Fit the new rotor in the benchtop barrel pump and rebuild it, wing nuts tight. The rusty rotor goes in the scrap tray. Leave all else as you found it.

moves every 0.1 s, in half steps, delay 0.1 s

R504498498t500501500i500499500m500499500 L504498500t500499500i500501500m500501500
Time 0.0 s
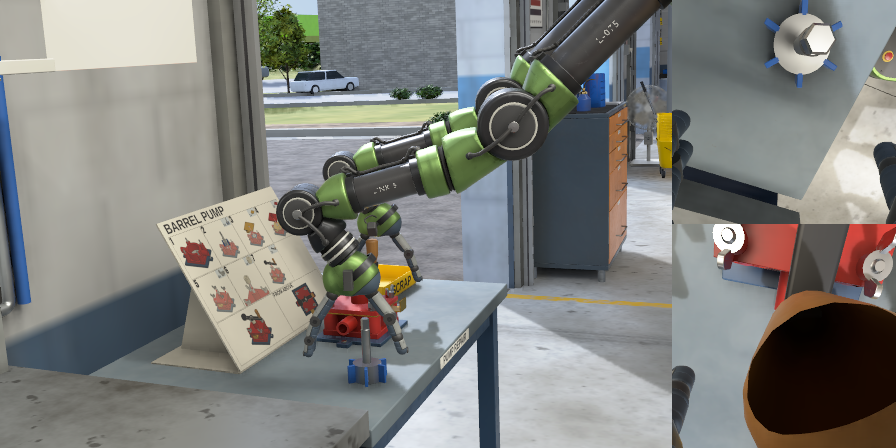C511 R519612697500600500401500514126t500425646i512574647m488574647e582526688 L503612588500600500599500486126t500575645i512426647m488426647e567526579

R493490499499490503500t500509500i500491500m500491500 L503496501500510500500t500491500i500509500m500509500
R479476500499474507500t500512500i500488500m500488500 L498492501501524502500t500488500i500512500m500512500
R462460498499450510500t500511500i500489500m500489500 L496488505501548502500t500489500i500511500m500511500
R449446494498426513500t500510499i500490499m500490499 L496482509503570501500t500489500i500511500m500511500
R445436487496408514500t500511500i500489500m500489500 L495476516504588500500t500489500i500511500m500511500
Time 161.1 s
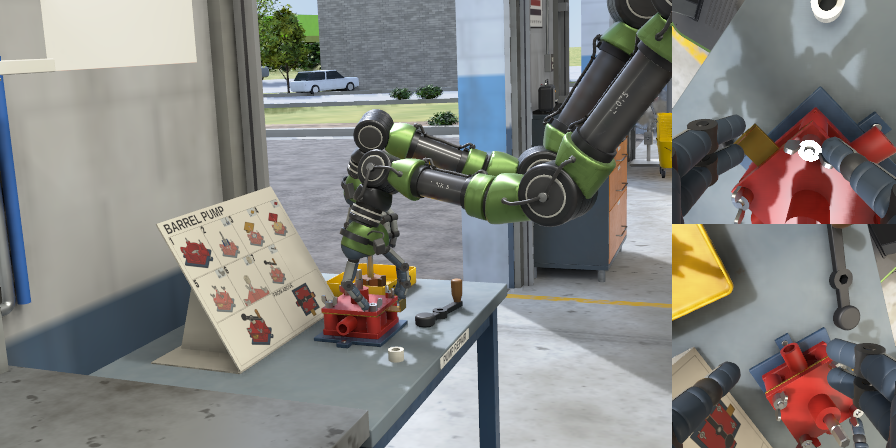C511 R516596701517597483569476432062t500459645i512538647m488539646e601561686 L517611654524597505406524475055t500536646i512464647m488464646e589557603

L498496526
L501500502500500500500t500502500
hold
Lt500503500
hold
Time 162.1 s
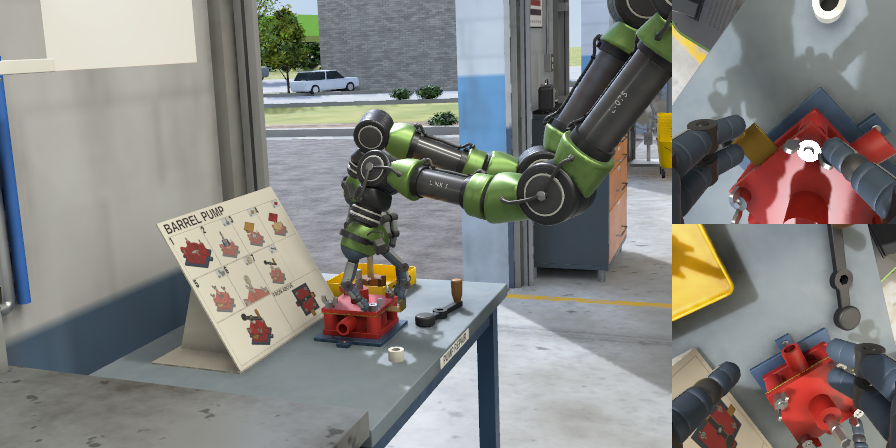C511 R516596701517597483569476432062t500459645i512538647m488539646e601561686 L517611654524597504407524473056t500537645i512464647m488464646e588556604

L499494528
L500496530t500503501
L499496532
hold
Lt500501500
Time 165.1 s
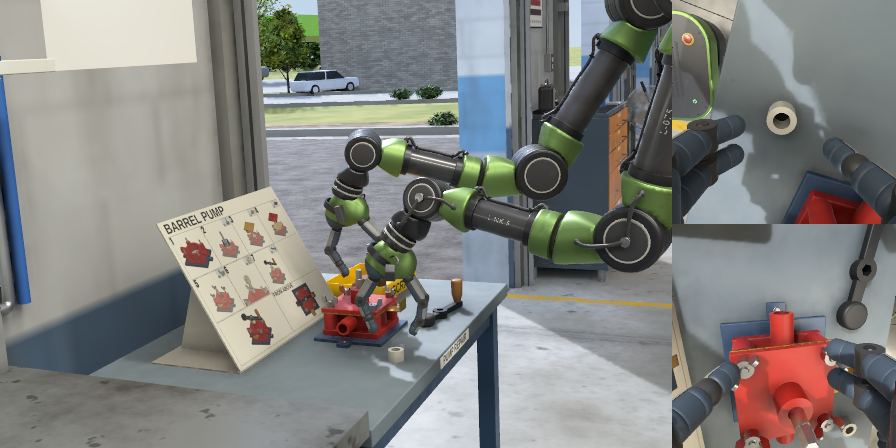C511 R509603685523597492591476467062t500459645i512538647m488539646e598560681 L521617628500600501401500516056t500537646i512464647m488464646e613571581

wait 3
R501498497 L504498498
hold
R501498497
hold
hold
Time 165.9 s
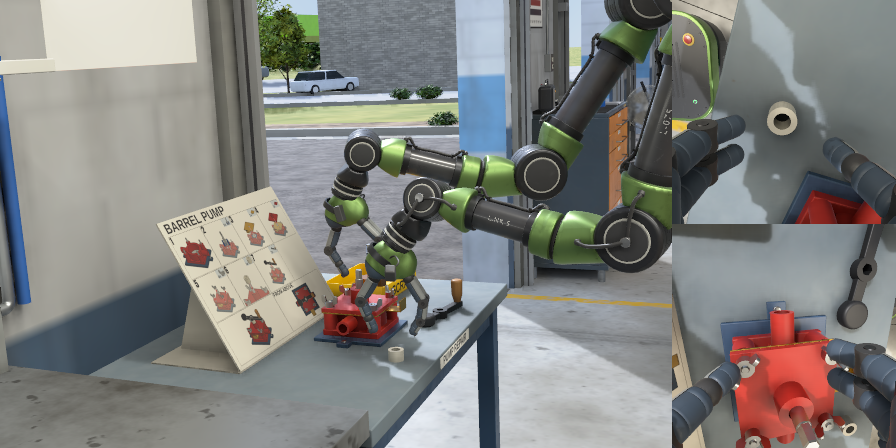C511 R509603685523597492591476467062t500459645i512538647m488539646e598560681 L521617628500600501401500516056t500537646i512464647m488464646e613571581

R506508499 L501518497t500495500i500505500m500505500
R508518498 L501538497
R508526498 L503552496t500495500i500505500
R506530499 L501554497t500495500i500506500m500505500
R506528499 L503548496t500495500m500505500
R509526500 L502540499t500496499i500503499m500502500
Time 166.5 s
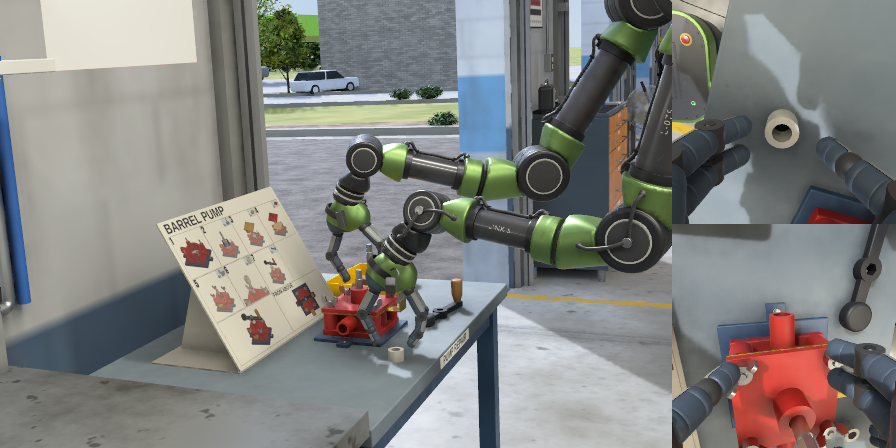C511 R510607685523597492591476467062t500459645i512538647m488539646e599560680 L521623627500600500401500516045t500531646i512470647m488469646e613571581

R509518500 L502526499t500488497i500509498m500509499
Lt500499500i500501500m500502500
Lt500502501
hold
Li500498500
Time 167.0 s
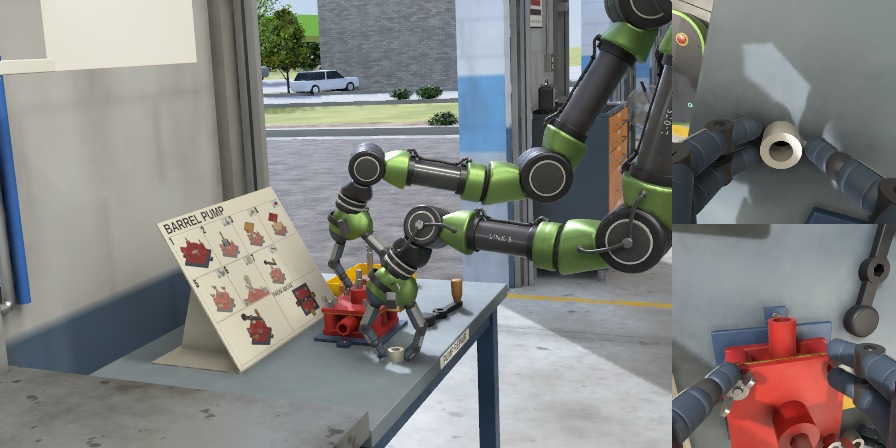C511 R511610685523597492591476467062t500459645i512538647m488539646e600561680 L521629627500600500401500516033t500525645i512475646m488475646e613571581

Lm500499500
R504498498
R507498496
R511498494
R514498492
R516498491
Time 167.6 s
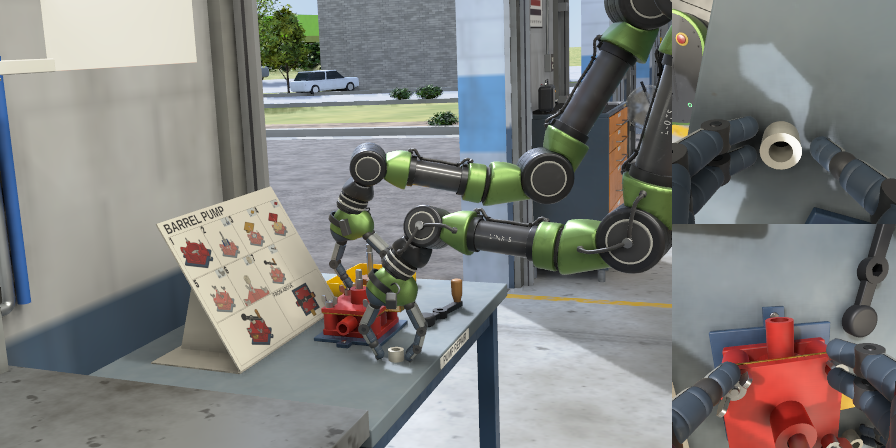C511 R511610684523597492591476467062t500459645i512538647m488539646e601561680 L521629627500600500401500516037t500528646i512473646m488473646e613571581

R515498490
R514498488t500501500
R513500486
R512500484
R510500481t500504500
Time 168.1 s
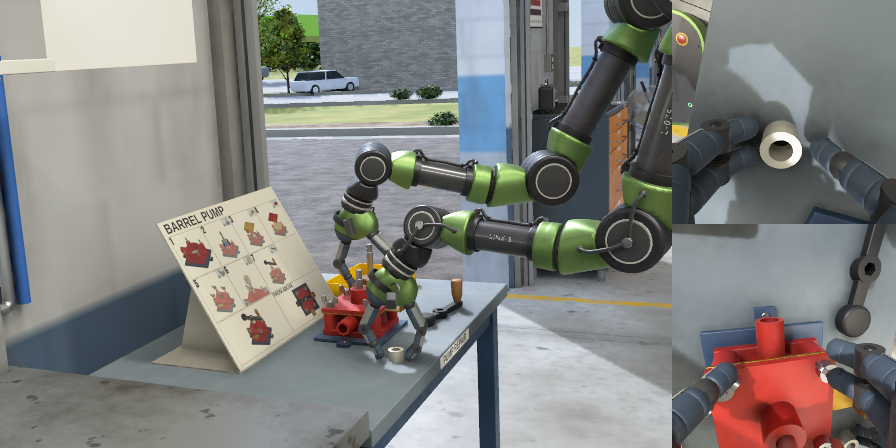C511 R513610683522597492591476467064t500457645i512538647m488539646e603563680 L521629627500600500401500516037t500528646i512473646m488473646e613571581

R509500479
R506500478t500504500
R503500476t500505500
R499498473t500506500
R498498471 L503498496
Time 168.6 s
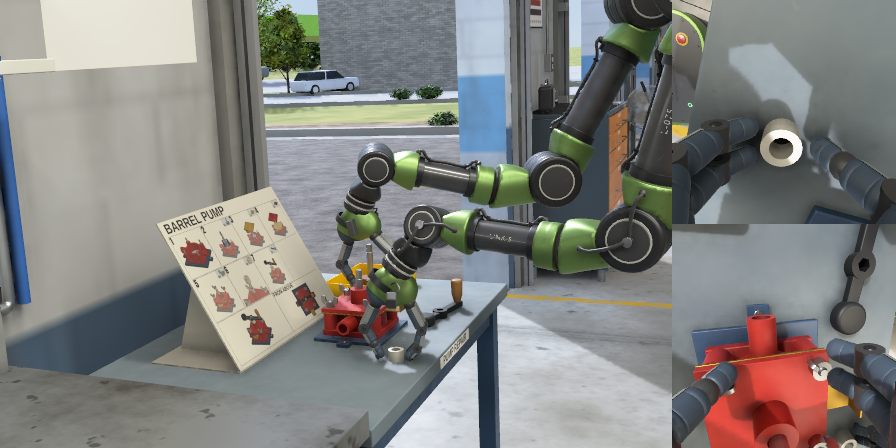C511 R515610682522597492591476465064t500457645i512538647m488539646e604563679 L521629628500600500401500516037t500528646i512473646m488473646e613571581

R501498497500500500500t500507500
hold
Rt500506500 L500500496
hold
Rt500503500
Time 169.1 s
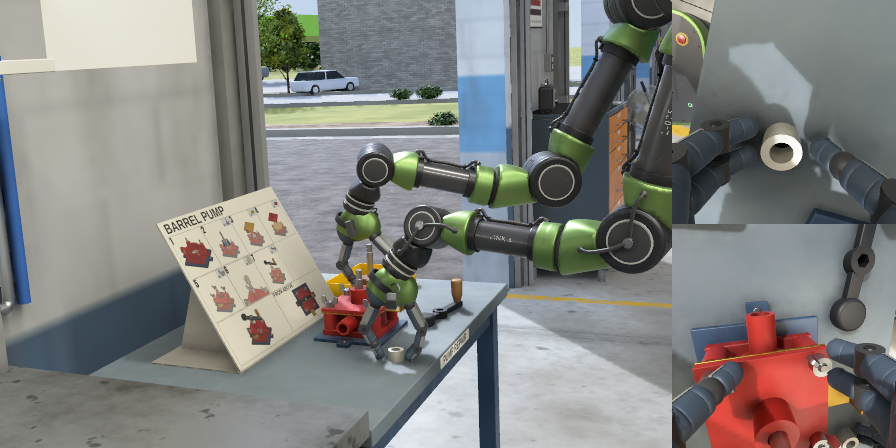C511 R514610681523597493590476464059t500462646i512538647m488539646e604563679 L521629627500600501401500516037t500528646i512473646m488473646e613571580

Rt500502500
R502498495t500501500
R502500487t500500499
R501500481t500499499
R498500476
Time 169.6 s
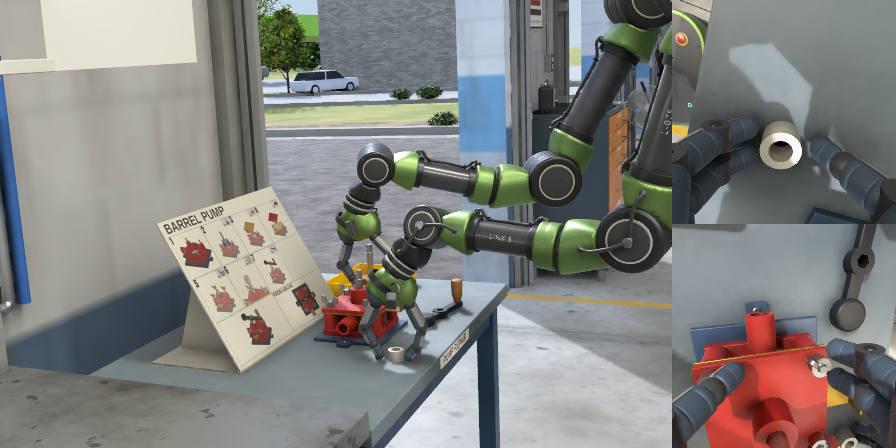C511 R515610681523597493591476465059t500463645i512538647m488539646e604563679 L521629627500600500401500516037t500528646i512473646m488473646e613571581

R496498475t500499500
R493498474t500499500
R491498475
Rt500498501
Rt500497501
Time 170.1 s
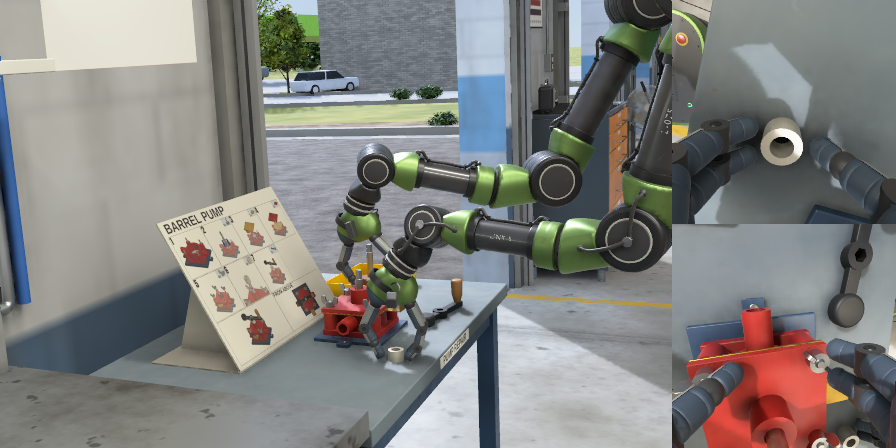C511 R514610680523597493590476463059t500462645i512538647m488539646e603563678 L521629628500600500401500516037t500528646i512473646m488473646e613571581

hold
Rt500496500
hold
Rt500495500
hold
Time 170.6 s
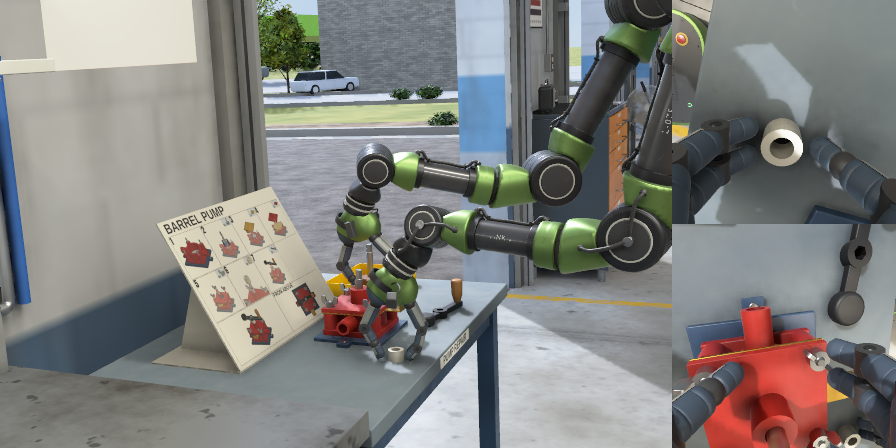C511 R514610679523597493589476462059t500462645i512538647m488539646e603563678 L521629628500600500401500516037t500528646i512473646m488473646e613571581

Rt500494501
Lt500495500i500505500m500504500
R498498488
R502498495t500494500 L501502497t500495500i500505500m500504500
R504498500t500494500 Lt500495500i500505500m500504500
R506492503t500494500 Lt500495500i500505500m500504500
R504478503 Lt500495500i500505500m500504500
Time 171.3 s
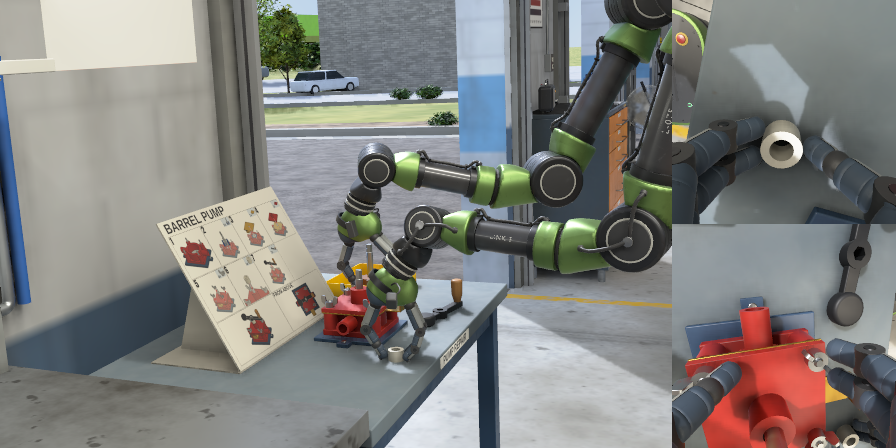C511 R515610680522597493590477463061t500460646i512538647m488539646e604563678 L521629627500600500401500516025t500521646i512480646m488478646e613571581

R504462503 Lt500495500i500505500m500504500
R500446500 L504500498t500499500i500501500m500504500
R510444501501498502500t500499500 Lt500498499i500501499m500501500
R540462508504506507500t500502500 Lt500492497i500506498m500504499
R576490514507512512500t500504500 Lt500486495i500510497m500508497
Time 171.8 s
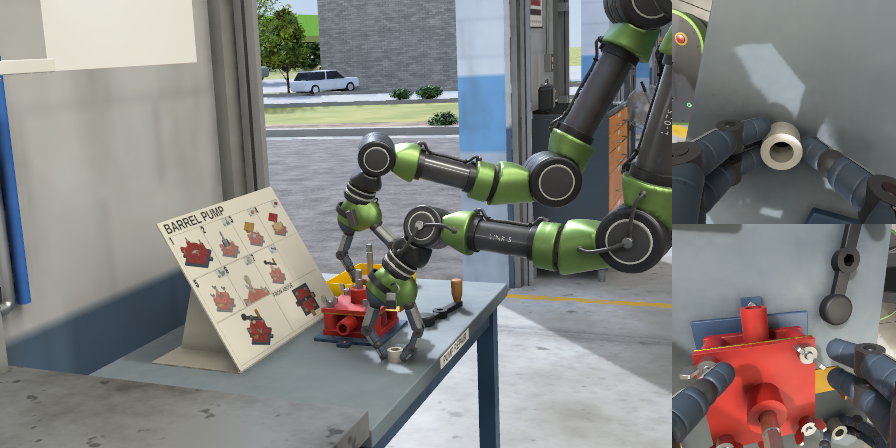C511 R515604680522597493591477465066t500455646i512538647m488539646e603563678 L521629627500600501401500516020t500519646i512482647m488481647e613571580

R609522521508518519500 L502498499t500484494i500512496m500511496
R625542526509520520500 L503494501t500486494i500512496
R631554527509522520500 L503490501i500513496m500511496
R623554527509522520500t500501500 L502484499
R604544521510522519500 L502480499t500487495
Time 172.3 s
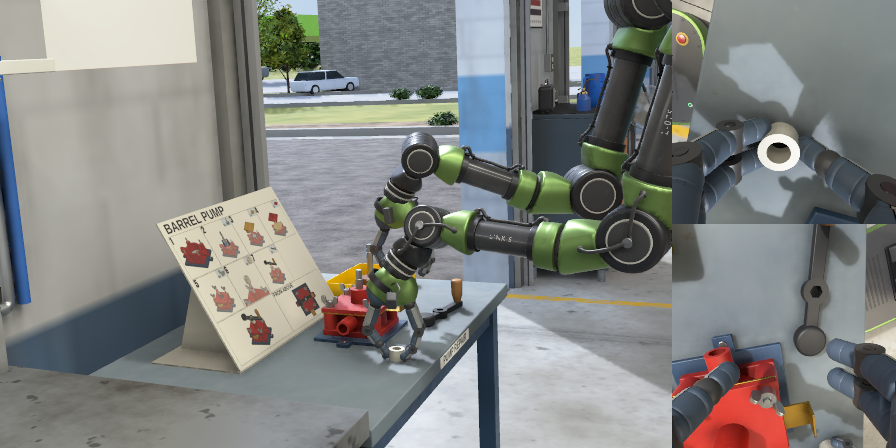C511 R533607684511599495588488454062t500459646i512538647m488539646e626572679 L521629627500600501401500516017t500516645i512482647m488482646e613571581

R578530515510520518500 L498470501
R548516508507514512500 L497454511
L491436525
L484416547
L476400570
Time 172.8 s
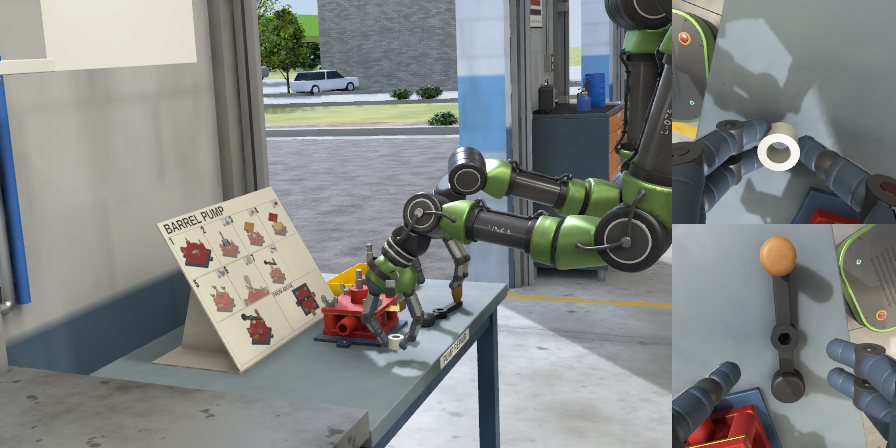C511 R548613687500600500583500444062t500460646i512538647m488539646e647574679 L521622629500600501401500516017t500516645i512482647m488482646e612571581

L471396589
L467396599
L466404609
L462412616
L460426619
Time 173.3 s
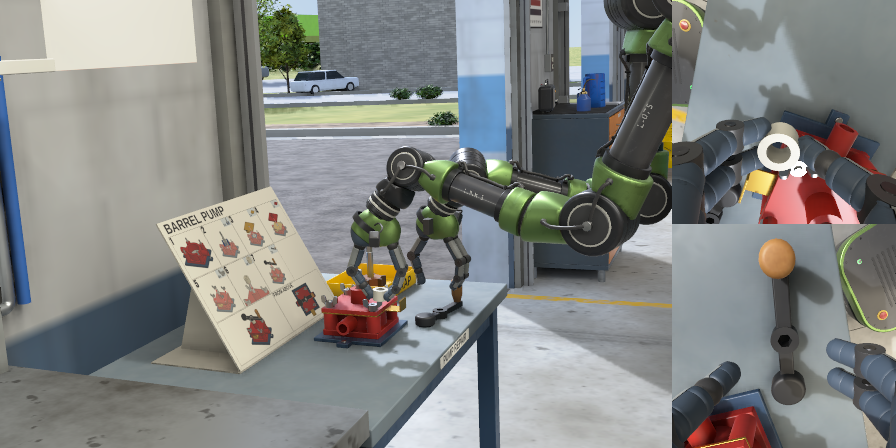C511 R548613687500600500583500444062t500460646i512538647m488539646e647574679 L515604645500600500401500516017t500516645i512482647m488482646e601566592

L462442616
L467464599
L474484578
L485506549
R503498496 L494516522
